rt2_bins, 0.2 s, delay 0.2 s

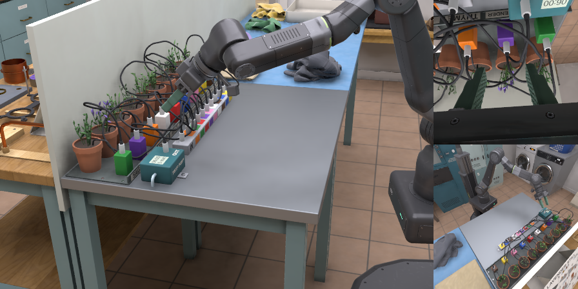R 768 92 169, 67 -14 -73, 21 98 0, 48. Base. Camera 535 1300 640, 9 -90 -43, -100 -9 -3

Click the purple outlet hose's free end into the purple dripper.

0 105 133 148 127 128 128 119 128 128 128
